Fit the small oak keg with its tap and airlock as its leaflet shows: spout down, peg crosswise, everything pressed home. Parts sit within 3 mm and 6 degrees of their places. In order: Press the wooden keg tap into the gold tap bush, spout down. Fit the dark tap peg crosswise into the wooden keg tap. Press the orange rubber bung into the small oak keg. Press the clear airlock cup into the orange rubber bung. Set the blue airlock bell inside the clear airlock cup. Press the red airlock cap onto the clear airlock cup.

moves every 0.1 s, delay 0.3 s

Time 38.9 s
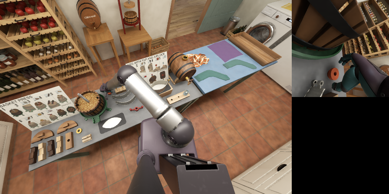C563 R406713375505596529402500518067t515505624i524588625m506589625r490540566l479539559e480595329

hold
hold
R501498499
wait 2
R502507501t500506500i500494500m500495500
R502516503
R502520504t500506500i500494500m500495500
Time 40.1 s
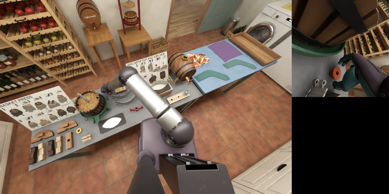C563 R406717375505596528401500517057t515511624i524582625m506584625r490540566l479539559e481599330

Rt500504500i500495500m500495500
Rt500504500i500495500m500495500
R501499499t500504500i500495500m500495500
Rt500504500i500495500m500495500
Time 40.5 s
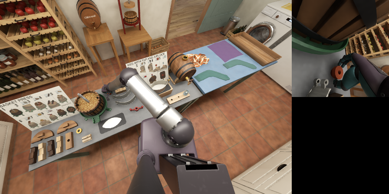C563 R406720376505596529402500517046t515516624i524576625m506578625r490540566l479539559e481601331

R501497499t500501500i499499500m500499500
R501487499t501513498i499495499m500495498r500500499l500500499
R502474499t502525494i498490497m500490496r500500497l500500497
R503458498t503532490i498485496m500486495l501500497
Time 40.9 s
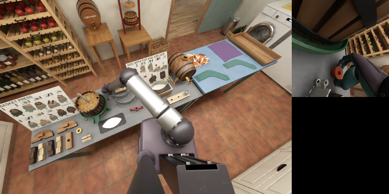C563 R406719376505596529402500517038t515518625i524571626m506572626r490540566l479539559e481601331

R506446496t502530491r500500497
R510438494501501500500t502530491i498483496m499484495r500500497l501501498
R515435494l501501498
R526439497500502500500r500500497l500500498
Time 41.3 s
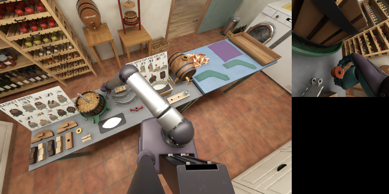C563 R407710376505596529402500517033t515522624i523571625m506571625r490540563l479539556e482595330

R537445503500502500500m500486495r500501497l500500498
R549455509499503500500
R555464513499504500500t502530490r500501498l500501498
R560473517499505499500
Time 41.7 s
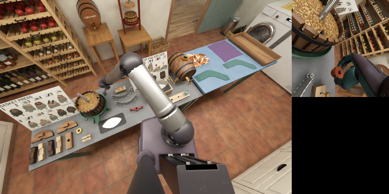C563 R413689375505595529402499519032t515522624i523569625m505570625r490540560l479540554e488576327

R562478519500505499500
R563482520500505499500r500501499l500501499
R564484521500505500500
R564486521500504500500
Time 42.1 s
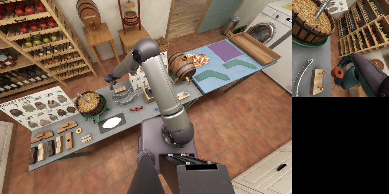C563 R431677379507596529403500524032t515523624i523569625m506570625r490541557l478541552e503562328

R564486521500504500500r499501499
R564486521500505500500
R564486521499505500500
R564486521500505500500
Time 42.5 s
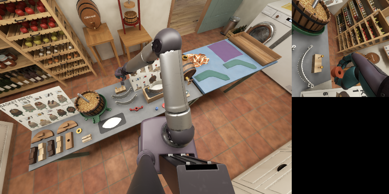C563 R453672387508595529404500529031t515523624i523569625m506570625r490542557l478542551e520556330

R564486521500505500500
R563485521500505500500
R563485521500505500500
R564486522500505500500
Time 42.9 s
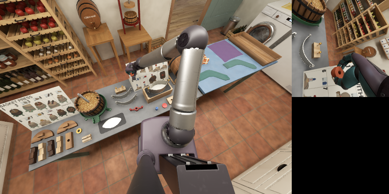C563 R475667394510596528406500534031t515523624i523569625m506570625r489543556l478542551e542555332

R564486522500505500500e562518490
R564486522500505500500e559520488
R564486521499505500500e554521486
R564486521500505500500e546519484
